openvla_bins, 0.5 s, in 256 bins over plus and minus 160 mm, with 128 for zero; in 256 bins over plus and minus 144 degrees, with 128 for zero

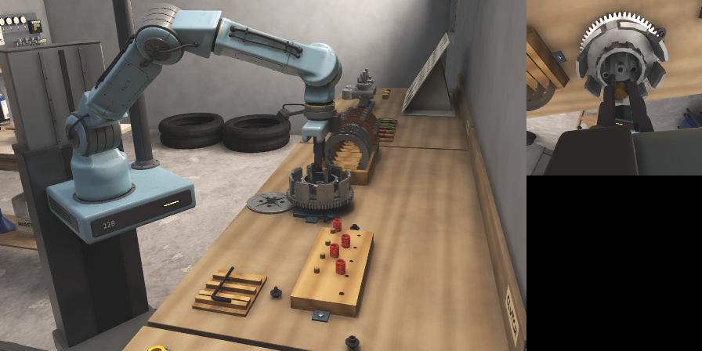R 127 -43 1075, 6 93 35, -32 35 -88, 17. Base. Camera 460, -5 -93 -35

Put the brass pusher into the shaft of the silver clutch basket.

128 135 130 128 128 128 26 128 128 128
